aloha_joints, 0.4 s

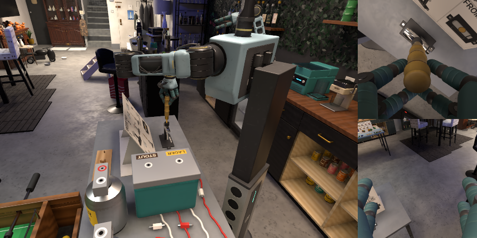R joints 11 58 49 118 95 -88 85, 434 -399 638, 83 44 -35, 45 -89 -7, 112, tips 19 -66 131, 19 66 131, -19 66 131, -19 -66 131. L joints 81 31 -95 112 79 -84 -90, 391 59 266, 0 0 -100, 99 14 0, 21, tips 19 18 130, 19 -19 131, -19 -6 127, -19 6 127. Torso joints 928. Base. Camera -353 790 735, 59 -65 -49, -72 -69 4
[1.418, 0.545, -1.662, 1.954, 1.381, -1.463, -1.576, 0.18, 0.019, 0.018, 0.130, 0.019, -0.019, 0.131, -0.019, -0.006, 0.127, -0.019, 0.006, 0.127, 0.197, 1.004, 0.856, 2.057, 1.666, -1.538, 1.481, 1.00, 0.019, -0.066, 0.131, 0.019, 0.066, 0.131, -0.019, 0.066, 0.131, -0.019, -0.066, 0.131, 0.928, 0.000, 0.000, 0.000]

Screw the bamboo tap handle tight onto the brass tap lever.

[1.458, 0.583, -1.713, 2.041, 1.388, -1.433, -2.566, 0.05, 0.019, 0.004, 0.125, 0.019, 0.002, 0.122, -0.019, 0.003, 0.122, -0.019, -0.003, 0.122, 0.199, 1.007, 0.856, 2.057, 1.668, -1.539, 1.484, 1.00, 0.019, -0.066, 0.131, 0.019, 0.066, 0.131, -0.019, 0.066, 0.131, -0.019, -0.066, 0.131, 0.927, 0.000, 0.000, 0.000]
